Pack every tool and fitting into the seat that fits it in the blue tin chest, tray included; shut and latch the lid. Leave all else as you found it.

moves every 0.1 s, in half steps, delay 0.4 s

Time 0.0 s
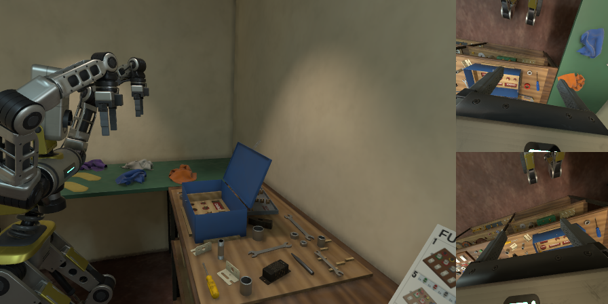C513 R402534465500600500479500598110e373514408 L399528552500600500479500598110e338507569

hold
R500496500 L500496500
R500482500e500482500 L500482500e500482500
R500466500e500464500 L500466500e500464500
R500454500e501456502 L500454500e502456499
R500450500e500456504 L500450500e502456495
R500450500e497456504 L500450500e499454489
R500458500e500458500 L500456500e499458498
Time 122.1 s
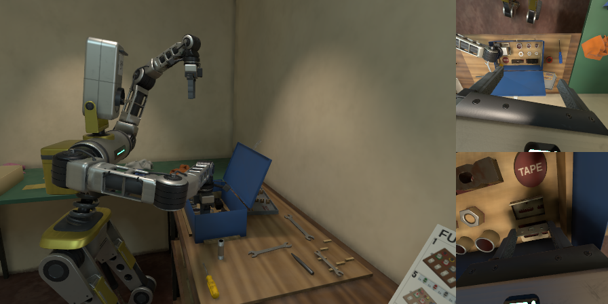C513 R478626486500600500530500404063e461566416 L461507534500600500494500600110e403487560

R500500500
R500502500
R500506500
R500512500
R500518500
R500518500
R500512500
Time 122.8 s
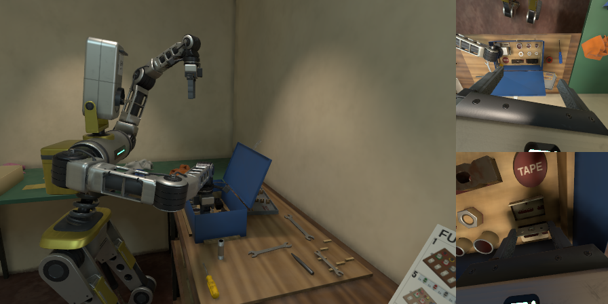C513 R478626486500600501529500404063e461567415 L461507534500600500494500600110e403487560

hold
hold
R500502500500500500510 L500500500500500500464
R500500500500500500507
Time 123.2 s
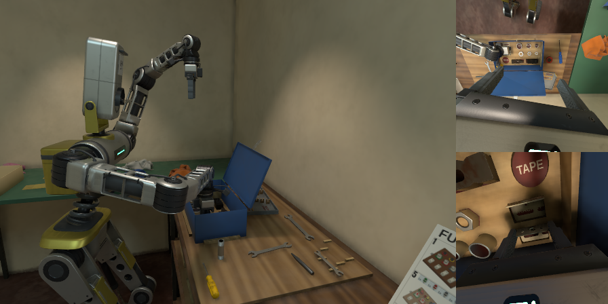C513 R478630486500600501530500404063e461568416 L461507534500600500494500600110e403487560

hold
R500500500
R500496500 L501504502
R500476500 L504524512501498497500e502510529
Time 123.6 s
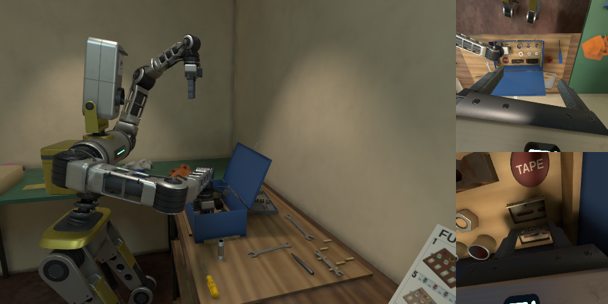C513 R478630486500600500530500404070e461569416 L461507534500600500494500600106e403487560

R500450500 L508548523501496497500e505522556
R502426499499492498500 L512572536500496496500e509534577
R500412496500484496500 L515588542501494493500e512548587
R500406487501478493500 L516594543502492492500e516560586
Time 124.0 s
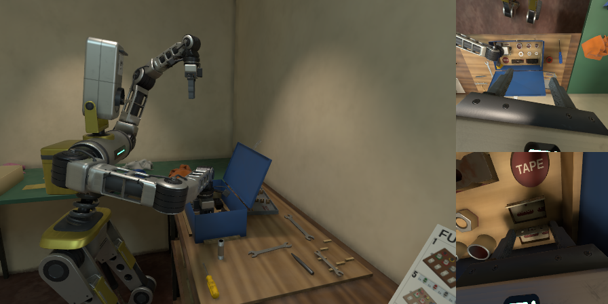C513 R478629486500600500530500404070e461568416 L461508534501600500494500600074e403488563

R497408477500474491500 L516592543502494492500e520566580
R496414462498472492500 L516592543501494493500e512564570
R493422447498472492500 L515594546501492493500
R488434434497472490500 L516594543502492495500
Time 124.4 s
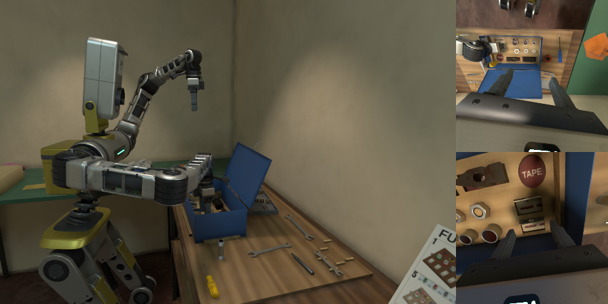C513 R478615485502600500535500406070e462561414 L463522541504600501491499600074e404494576

R486444422495472491500 L516594543502494495500e500562547
R485456415496474493500 L516594543502494492500
R485466413496474493500 L517594545502494492500
R484474409495472491500 L514592544501494493500e492562536
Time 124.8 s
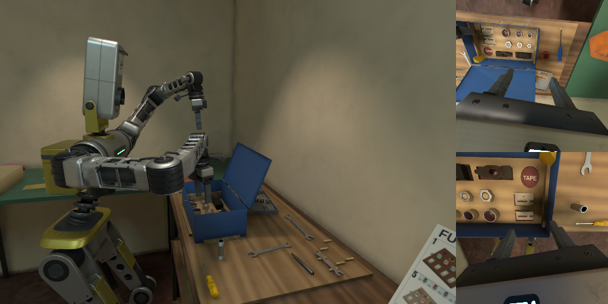C513 R477596477509600501554496416070e460551406 L467543551510599503485499599074e407508592

R483476407495472491500 L514592544501492493500
R483476407494472492500 L516594543501492493500
R483476407494474492500 L515594542500494491500e488560524
R485478415494476492500 L514594540500494491500e487562523
